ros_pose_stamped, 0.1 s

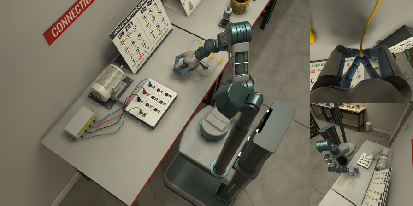R 417 -225 62, 55 44 -71, 22 74 64, 9, tips 0 -18 156, 18 0 155, 0 10 152, -10 0 152. Base. Camera -76 613 1539, 29 -36 -89, -83 -55 -5
pose: {position: {x: 0.4167, y: -0.2255, z: 0.0624}, orientation: {x: 0.203, y: 0.901, z: 0.301, w: 0.238}}
gripper: {position: 0.0093}
thumb: {thumb_x: 0.0000, thumb_y: -0.0180, thumb_z: 0.1559}
index: {index_x: 0.0184, index_y: 0.0000, index_z: 0.1554}
middle: {middle_x: 0.0000, middle_y: 0.0103, middle_z: 0.1520}
ring: {ring_x: -0.0105, ring_y: 0.0000, ring_z: 0.1519}
base: {forward: 0.0000, left: 0.0000, turn_left: 0.000}

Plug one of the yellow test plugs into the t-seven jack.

pose: {position: {x: 0.4579, y: -0.2038, z: 0.0765}, orientation: {x: 0.277, y: 0.875, z: 0.314, w: 0.244}}
gripper: {position: 0.0000}
thumb: {thumb_x: 0.0000, thumb_y: -0.0106, thumb_z: 0.1519}
index: {index_x: 0.0056, index_y: 0.0000, index_z: 0.1489}
middle: {middle_x: 0.0000, middle_y: 0.0056, middle_z: 0.1492}
ring: {ring_x: -0.0060, ring_y: 0.0000, ring_z: 0.1491}
